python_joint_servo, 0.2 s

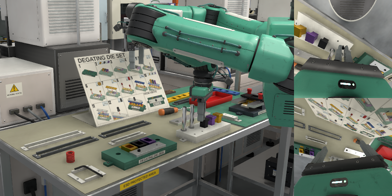R joints 104 41 -95 88 -80 94 -134, 646 -248 244, -1 0 -100, 0 -100 0, 110. L joints 103 0 -109 116 -86 67 104, 351 -99 88, 0 0 -100, 15 99 0, 9. Torso joints 612. Base. Camera 181 1216 522, 27 -93 -27, -96 -28 1
right.servo_j([1.809, 0.724, -1.661, 1.535, -1.391, 1.649, -2.331])
right.gripper.move(0.110)
left.servo_j([1.801, -0.008, -1.896, 2.016, -1.504, 1.177, 1.822])
left.gripper.move(0.009)
torso.move(0.612)
base.move(0.000, 0.000, 0.000)

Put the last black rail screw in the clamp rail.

right.servo_j([1.809, 0.723, -1.661, 1.535, -1.391, 1.649, -2.331])
left.servo_j([1.828, 0.087, -1.906, 2.092, -1.502, 1.174, 1.982])
left.gripper.move(0.000)
